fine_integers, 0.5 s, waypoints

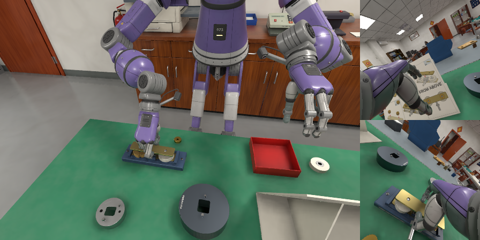R 524 -163 43, 0 -1 -100, 100 0 0, 17, tips 16 24 107, 17 67 108, 6 43 65, -10 41 57. L 531 217 227, 42 2 -91, -88 -22 -42, 82, tips 15 3 124, 24 -92 126, 6 -96 125, -10 -40 66. Base. Camera 912 40 534, -74 -20 -65, -22 97 -5
52431,-16266,4326,22154,22192,-114,1663,1650,2366,10715,1720,6709,10778,615,4349,6508,-984,4126,5714,53082,21735,22712,-22027,17537,-4750,8230,1532,303,12435,2372,-9223,12561,608,-9632,12527,-1023,-4036,6629,0,0,0

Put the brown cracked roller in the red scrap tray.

51286,-22522,9636,21443,21475,435,231,1669,3037,10456,1849,5893,10426,615,4489,6289,-985,4259,5593,52790,15913,20824,-22024,17535,-4753,5954,1532,-960,12445,2380,-8557,12555,603,-8627,12528,-963,-4023,6655,-49,11,-4
